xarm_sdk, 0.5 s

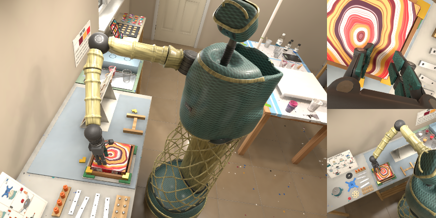R 655 -84 914, -16 9 -98, 49 87 0, 46. Base. Camera 890 648 2067, -46 -57 -68, -85 50 16
arm.set_servo_cartesian([655.4, -84.0, 914.4, -179.8, -10.7, 150.8])
arm.set_gripper_position(347)
base.move(0.0, 0.0, 0.0)

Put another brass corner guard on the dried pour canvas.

arm.set_servo_cartesian([724.4, -170.1, 897.6, -180.2, -16.7, 155.0])
arm.set_gripper_position(370)
